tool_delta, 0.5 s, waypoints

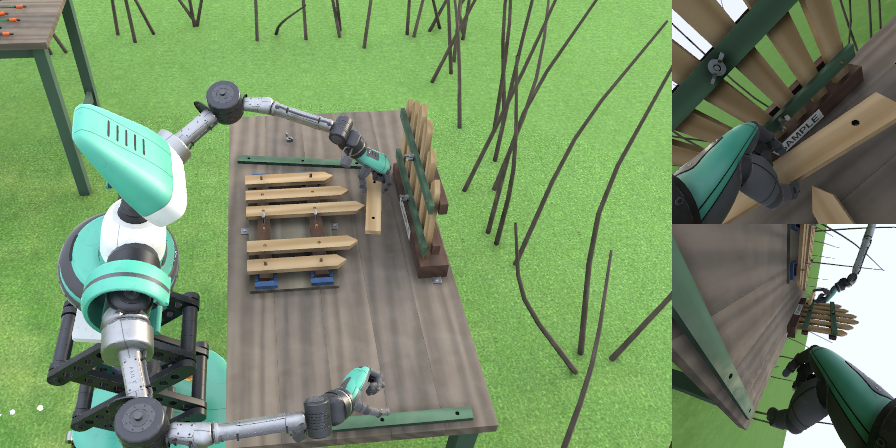R 130 1297 776, 81 59 9, -10 -1 99, 33, tips 15 14 124, 15 79 125, 7 44 75, -10 41 66, -22 39 60. L 144 1298 1454, 1 100 0, -100 1 5, 24, tips 15 -18 124, 15 -69 125, 7 -43 64, -9 -41 58, -21 -40 52. Base. Camera 1405, 2 70 71, 100 -2 0

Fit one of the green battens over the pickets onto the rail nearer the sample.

R500500500500501500500t500500500i500500500m500500499r500500500l500500500 L531573499500500543486t501486498i502515496m500499498r499499499l500498498 B500500500
